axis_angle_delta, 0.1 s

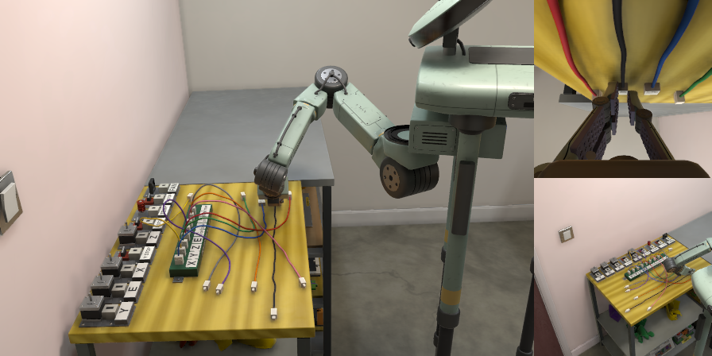R 610 -77 28, 22 -74 -64, 96 28 0, 12. Base. Camera 155 1284 754, 30 -86 -42, -95 -31 -5

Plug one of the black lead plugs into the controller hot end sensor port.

position: 0.1 -0.1 0.4; rotation: 0.95 0.25 0.21 2.4; gripper: 0.0
base: 0.0 0.0 0.0
